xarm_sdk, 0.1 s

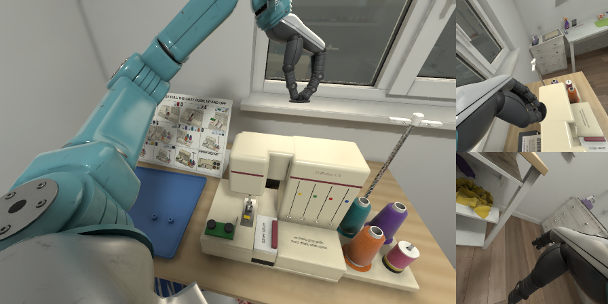R 341 -361 678, 0 0 -100, 100 0 0, 96, tips 15 -12 123, 21 106 124, 4 106 125. L 487 283 1202, -14 -21 -97, -91 41 4, 7, tips 15 -37 124, 24 -58 125, 6 -59 125. Base. Head 52 37. Camera 135 69 1342, 49 63 -60, 79 -62 0
right.set_servo_cartesian([341.0, -360.8, 677.8, -180.0, 0.1, 90.0])
right.set_gripper_position(850)
right.move_thumb(15.0, -12.0, 123.1)
right.move_index(21.2, 105.6, 124.2)
right.move_middle(4.0, 106.3, 125.3)
left.set_servo_cartesian([487.0, 283.1, 1201.9, 177.4, -14.7, -113.4])
left.set_gripper_position(59)
left.move_thumb(14.8, -36.7, 124.0)
left.move_index(23.5, -57.8, 124.8)
left.move_middle(5.8, -59.0, 124.7)
base.move(0.0, 0.0, 0.0)
head.move(52.0, 36.9)

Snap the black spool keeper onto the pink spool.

right.set_servo_cartesian([341.1, -360.7, 677.9, -180.0, 0.1, 90.1])
left.set_servo_cartesian([516.8, 234.7, 1211.9, 177.5, -14.2, -109.0])
left.set_gripper_position(0)
left.move_thumb(16.2, -45.9, 121.1)
left.move_index(22.3, -52.1, 122.6)
left.move_middle(6.5, -55.6, 123.5)
base.move(0.0, -0.1, 0.0)
